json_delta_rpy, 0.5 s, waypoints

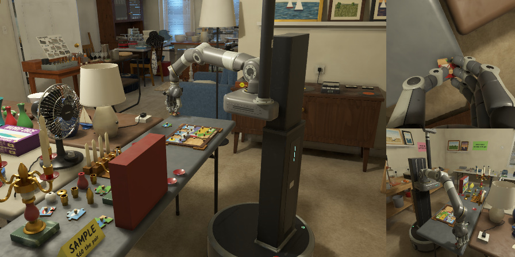R 801 -189 48, 6 -1 -100, 97 -22 6, 8, tips 0 -16 175, 30 13 177, 0 15 178, -30 12 177. Base. Camera -743 1473 722, 60 -72 -34, -77 -63 -2

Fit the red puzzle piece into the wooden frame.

{"arm": {"position": {"x": -54.1, "y": 38.6, "z": 32.0}, "rotation": {"roll": -0.1, "pitch": 0.2, "yaw": 15.5}, "grip": 0.00, "thumb": {"thumb_x": 0.0, "thumb_y": 1.7, "thumb_z": -0.7}, "index": {"index_x": 0.0, "index_y": 0.6, "index_z": -0.1}, "middle": {"middle_x": 0.0, "middle_y": -3.1, "middle_z": -0.9}, "ring": {"ring_x": 0.0, "ring_y": 0.5, "ring_z": 0.0}}}
